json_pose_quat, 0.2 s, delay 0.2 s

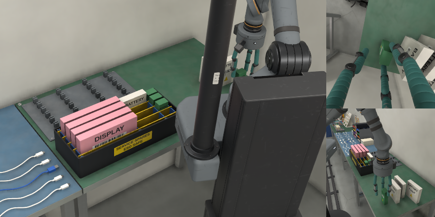R 502 -158 95, 1 -1 -100, 6 100 -1, 61. Base. Camera -936 491 1187, 75 -18 -64, -19 -98 6
{"arm": {"position": [0.502, -0.158, 0.095], "rotation": [0.004, 0.028, 1.000, -0.003], "gripper": 0.061}, "base": [0.000, 0.000, 0.000]}

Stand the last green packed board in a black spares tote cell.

{"arm": {"position": [0.501, -0.158, 0.096], "rotation": [0.005, 0.028, 1.000, -0.003], "gripper": 0.034}}
